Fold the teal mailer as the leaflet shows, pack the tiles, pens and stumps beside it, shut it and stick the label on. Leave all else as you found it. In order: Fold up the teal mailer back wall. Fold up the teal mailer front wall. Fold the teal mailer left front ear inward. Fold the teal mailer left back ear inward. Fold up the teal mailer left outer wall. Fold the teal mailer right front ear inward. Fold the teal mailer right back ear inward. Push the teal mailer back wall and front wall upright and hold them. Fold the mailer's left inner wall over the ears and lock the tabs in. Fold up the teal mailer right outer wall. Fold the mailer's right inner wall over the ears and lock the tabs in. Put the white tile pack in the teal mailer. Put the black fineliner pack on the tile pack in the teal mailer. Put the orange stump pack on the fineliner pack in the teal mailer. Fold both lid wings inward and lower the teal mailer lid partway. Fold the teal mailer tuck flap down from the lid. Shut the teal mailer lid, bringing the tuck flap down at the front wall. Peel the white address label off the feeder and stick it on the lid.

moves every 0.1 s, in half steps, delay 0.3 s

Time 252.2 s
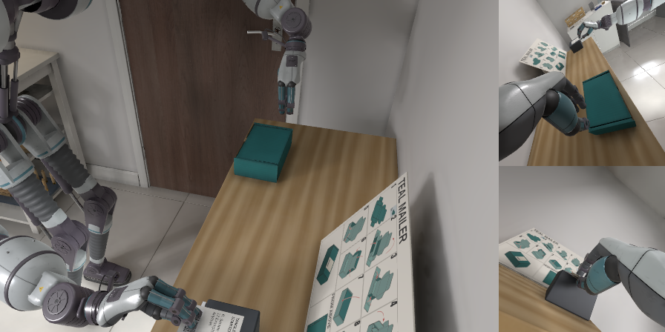C537 R468676360590537477536407491000t522552652i530571654m506571654e318684439 L526657537500600500509500600023t521464653i530420654m506420654e460555633

R496502501e531512539
R489500504e503506518
R476498505e474500504
R459494510
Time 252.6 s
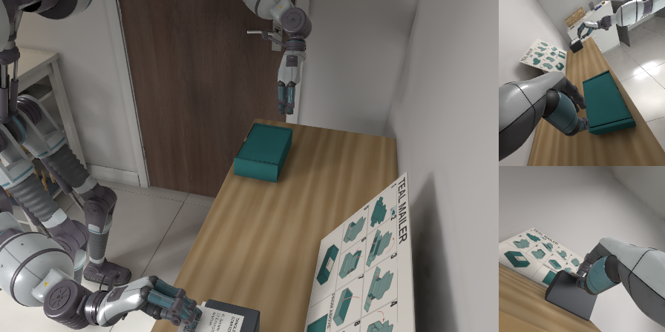C537 R468676360590537476536407491000t522552652i530571654m506571654e326687448 L526657537500600500509500600023t521464653i530420654m506420654e460555633

R447490512
R445488513
R449480511
R453468510t501502499i499496499
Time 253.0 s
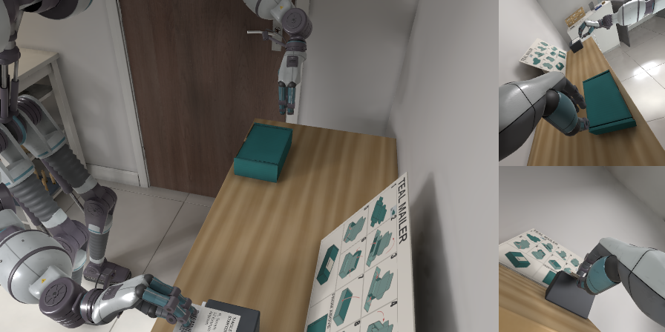C537 R464676361590537476536407491000t522552652i530570654m506571654e322687449 L526657537500600500509500600023t521464653i530420654m506420654e460555633

R457452511
R464434511m500499500e443486478
R478428517e451484471
R496436535e458482473
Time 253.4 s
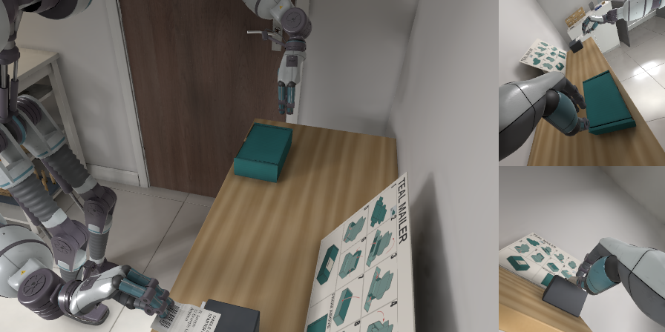C537 R453671364589538476537407491000t522552652i530568654m506569653e306685448 L526657537500600500509500600023t521464653i530420654m506420654e460555633

R511454557499500498500e466486485
R525476580e479496506
R533492599e490504522
R535496606e496506526
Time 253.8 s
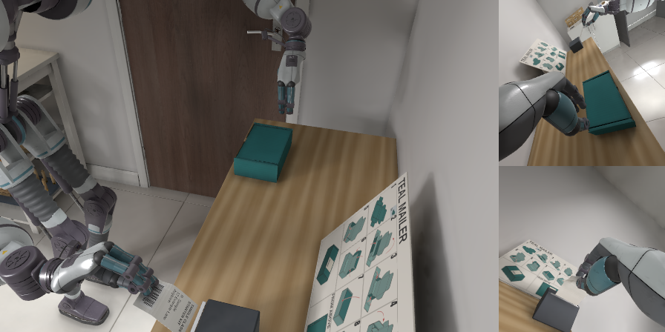C537 R449657370590538476537407491000t521551652i530568654m506569654e296682443 L526657537500600500509500600023t521464653i530420654m506420654e460555633

R535496606500502500500t501506498e497506524
R535498606t501507498i500496499m500498500e499504517
R535496606t501508497m500498499e503504510
R535498606e509504508
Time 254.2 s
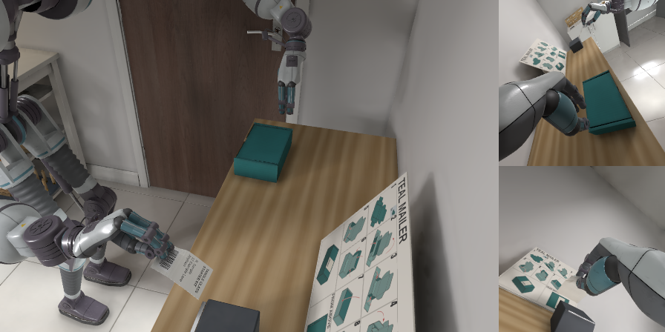C537 R456655390590537476536407491000t521551652i529568654m506569654e294682446 L526657537500600500509500600023t521464653i530420654m506420654e460555633

R537500614500500500500i500495498e515508508
R538496616t501507498e521510514
R535498608t502508498e525512521
R537498606e531514532
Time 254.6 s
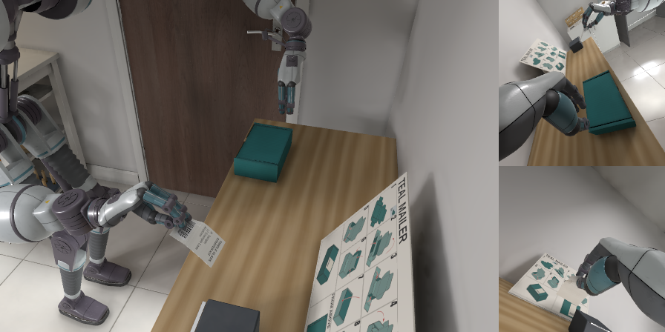C537 R462655409589537475536407490000t521552652i530568654m506568653e295683448 L526657537500600500509500600023t521464653i530420654m506420654e460555633

R535500606502500499500e534516544
R535498606e537514532
R535498608500500500500t501504499i500497499m500499500e539510511
R535498606t501505498i500496499e545506490
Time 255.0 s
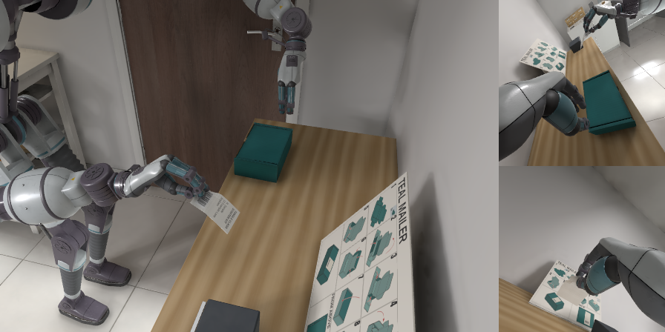C537 R470655435589537474536407490000t522552652i530568654m506568653e302686455 L526657537500600500509500600023t521464653i530420654m506420654e460555633

R535498606t501507498i499495499m500498500e550504485
R535500606t502508497i499494498e555504489
R535500608500500500500e564504489 L499502496
R535498608t502509497i500494498m501497499e571504493 L498508486
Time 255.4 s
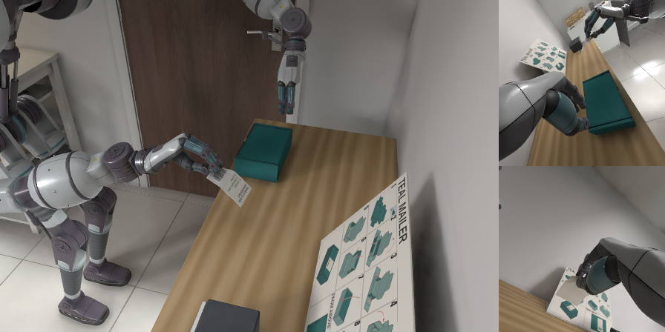C537 R477655457589537473535407489000t522552652i530568654m506569654e311688456 L526657537500600500509500600023t521464653i530420654m506420654e460555633

R535498608e581500484 L494514473500502500500
R535498606e585498491 L491520459500506500500
R536502602e591494491 L492522454
R536504598e597490489 L492520461500504500500
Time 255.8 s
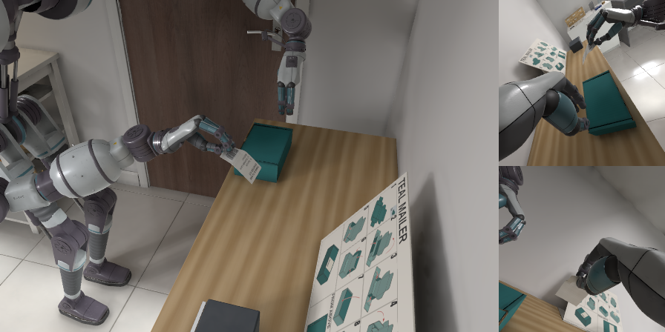C537 R485655479589537472535407489000t522552652i530568654m506568654e326689455 L525658535500600500509500600023t521464653i530420654m506420654e461556631

R537506587500500500500e586490507 L495512476
R539510574e562496533 L497506490
R540514563e546500547
R539518553e540498542
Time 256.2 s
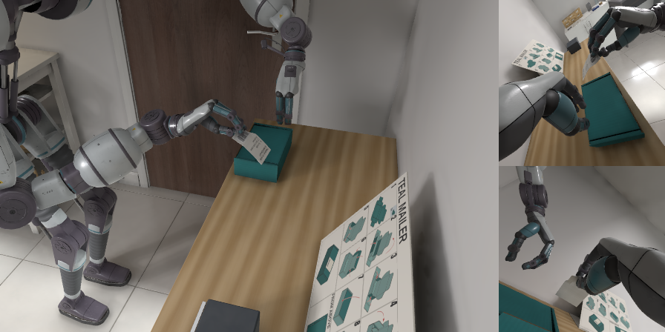C537 R492655500589536472535407489000t522552652i530568654m506568654e344687454 L524662527500600501512500599023t521464653i530420654m506420654e464557625

R534516542t501508497e533496534
R525512528t501505498i500496498m500499499e524496524
R515508516e515498514
Ri500496499
